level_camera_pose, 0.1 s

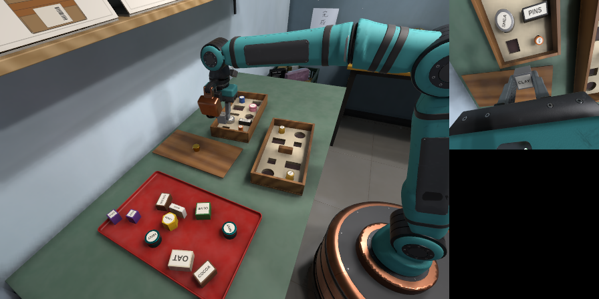R -41 459 716, 0 100 0, 93 0 -38, 32. Base. Camera 584, -5 66 75, 100 7 0
R490615429500600500593500462032 B500500500

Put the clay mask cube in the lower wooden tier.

R490618440500600500593500463000
